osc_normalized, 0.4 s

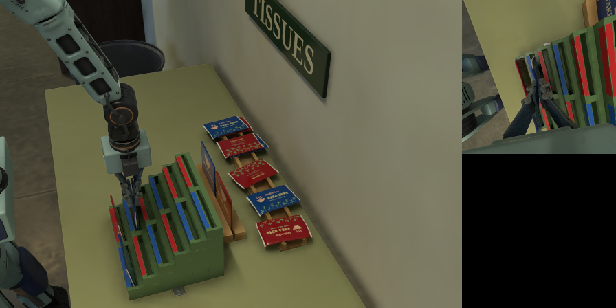R 351 -10 123, 0 14 -99, 100 -1 0, 1. Base. Camera 274 -968 971, 25 75 -61, 95 -32 -1

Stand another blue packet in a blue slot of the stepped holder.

[-0.005, 0.056, -0.082, -0.263, -0.024, -0.008, 1.00, 0.000, 0.000, 0.000]
